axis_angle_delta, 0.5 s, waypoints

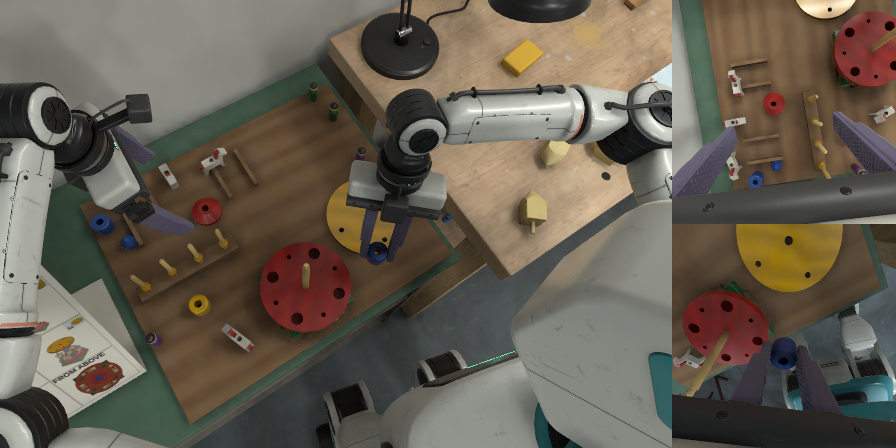R 352 57 155, -29 14 -95, -45 -90 1, 32. L 519 351 212, 6 -25 -97, -97 -24 0, 126. Base. Camera 177 234 871, 31 -17 -94, -31 -95 7

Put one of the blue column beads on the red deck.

right position: 0.0 11.3 6.8; rotation: 0.02 0.00 -1.00 32.3; gripper: 2.2
left position: 0.0 0.0 0.1
base: 0.0 0.0 0.0
